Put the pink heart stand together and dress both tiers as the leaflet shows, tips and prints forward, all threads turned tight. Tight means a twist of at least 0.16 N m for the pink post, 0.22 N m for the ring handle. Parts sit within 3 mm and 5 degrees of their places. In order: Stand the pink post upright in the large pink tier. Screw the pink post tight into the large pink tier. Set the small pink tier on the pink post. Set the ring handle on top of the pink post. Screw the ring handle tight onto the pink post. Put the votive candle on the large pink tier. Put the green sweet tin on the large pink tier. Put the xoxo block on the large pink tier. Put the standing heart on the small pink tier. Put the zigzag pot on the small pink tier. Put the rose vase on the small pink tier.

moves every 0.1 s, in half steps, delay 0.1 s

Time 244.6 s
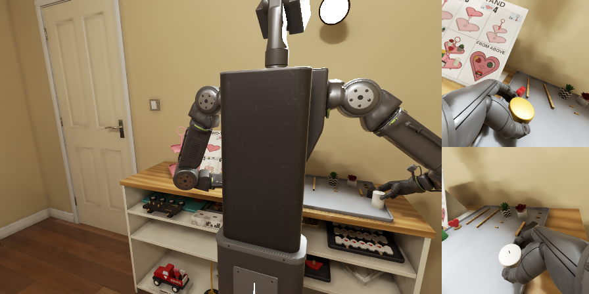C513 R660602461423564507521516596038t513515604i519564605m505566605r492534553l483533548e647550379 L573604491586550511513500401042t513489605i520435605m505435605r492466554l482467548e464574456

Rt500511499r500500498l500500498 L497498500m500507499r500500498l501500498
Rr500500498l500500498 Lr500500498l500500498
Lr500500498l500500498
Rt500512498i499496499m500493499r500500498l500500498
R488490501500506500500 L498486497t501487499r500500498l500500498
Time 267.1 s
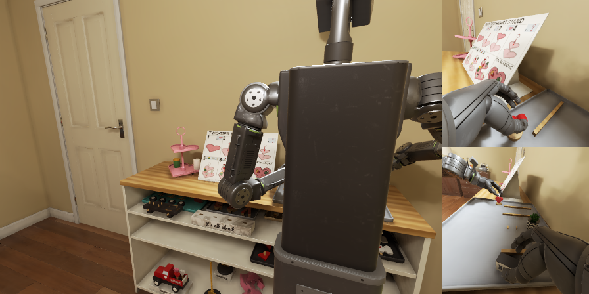C513 R670601485465586464432503574039t513513605i520565606m505566605r492534555l482533550e685538419 L579598508551564558572506431030t513482604i520439606m505439606r492466556l482467550e510578426

R497514500500502497500 L498516497e511502485
R497528500 L499534496500498500500e519504472
R496536498 L499546496e521504471
R496532498 L499542496
R497522500 L498528497
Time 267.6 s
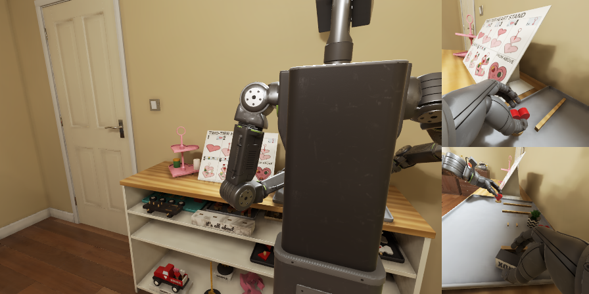C513 R670605485465587464433504574039t513513605i520565606m505566605r492534555l482533550e684540420 L579604507550564558572506431030t513482604i520439606m505439606r492466556l482467550e512579422

hold
hold
Rt500503500i500497500m500498500 Lt500497500i500504500m500504500
Rt500509500i500491500m500492500 Lt500495500i500506500m500506500
Rt500512500i500487500m500488501 Li500506500
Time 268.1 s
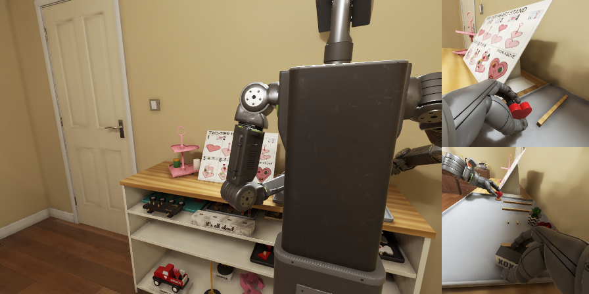C513 R670607486465587464433504574030t513518605i520560606m505561605r492534555l482533550e683541421 L579606507550564558572506431023t513479604i520444606m505443606r492466556l482467550e512579422

Rt500512500i500487500m500488501 Lt500496500i500506500m500506500
Rt500505500i500493500m500492500 Lt500496500i500506500m500506500
Rt500501499i500497499m500498499 Lt500496500i500506500m500506500
Rt501506498i499497498m500498498l500500499 Lt500496500i500506499m500506499
Rt501512496i499495498m500496498r500500497l500500498 Lt500496500i500507499m500506499
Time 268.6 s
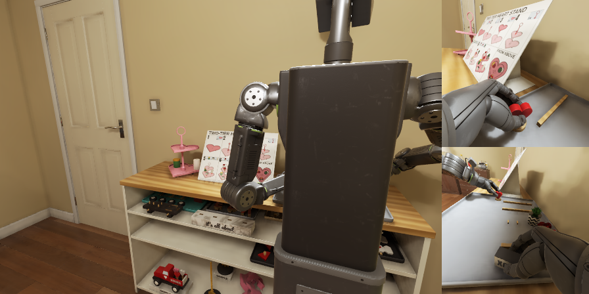C513 R670607486465587464433504574019t512522605i520553606m505554606r492534555l482533550e683541421 L579606507550564558572506431012t513475605i520450606m505450606r492466556l482467550e512579422

Rt502514496i499494498m500495498l501500498 Lt500498499i500502499m500502499
Rl501500498 Lt500493498i499503499m500502499r500500499l501500499
Rt501512497i499493498m499494498r500500498l501500498 Lt501488496i499504498m500503498r500500497l501500498
Rr500500498 Lt501486496i499506498m500505498
Rr500500498l500500498 Li499506498l500500498
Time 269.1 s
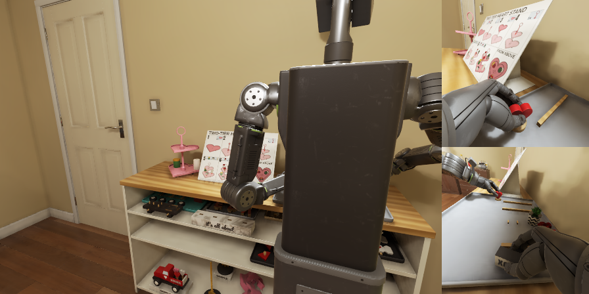C513 R670607486465587464433504574018t513524604i520553605m505554605r492534552l483533547e683541421 L579606507550564558572506431010t513474604i520452605m506451605r492466554l482467548e512579422

Lr500500498l500500498
Rr500500498l500500498 Li498507498m499506497r500500498
Lr500500498l501500498
hold
Rr500501498l500501498 Lr500500498l500499498
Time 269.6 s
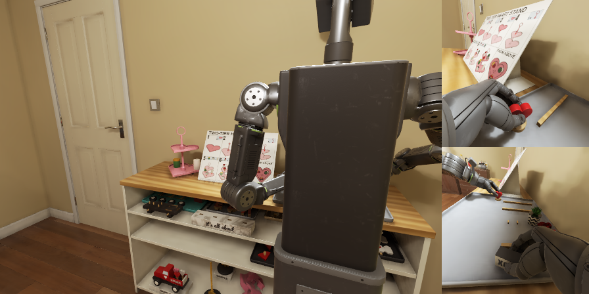C513 R670607486465587464433504574018t513524604i520553605m505554605r492534549l482534544e683541421 L579606507550564558572506431010t513474604i520452606m505451605r492467550l482466545e512579422

hold
R492488496500506500500 L497494495499508498500
R484466491500516500500 L495482486499520498500r500499498l500500498
R468448486500530500500r499501499l500501500 L492470474497536500500
R443438478502544499500 L490462461499552498500
R415442476500554500500 L487458450499564498500e376452535
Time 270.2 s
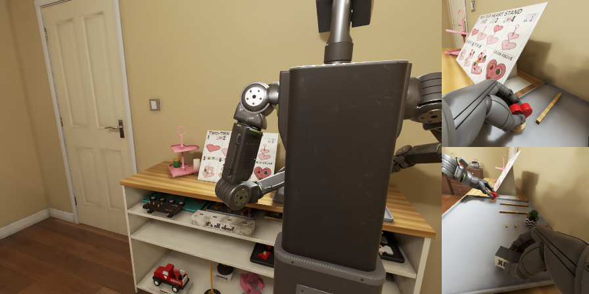C513 R666601484462587469443504582018t513524604i520553605m505554605r491535547l482535543e689539411 L579603504559565549561504421010t513474604i520452606m505452605r492466548l482466543e504576422

R388450476500564500500 L488456448499570498500r500499499l500499500e366438552
R372462477501568502500 L488456448499572498500e369424567
R360470478502570503500 L489456449498570497500e380414576
R355474477502568503500 L490460451498566497500
R349474479503566505500 L492466457496558498500
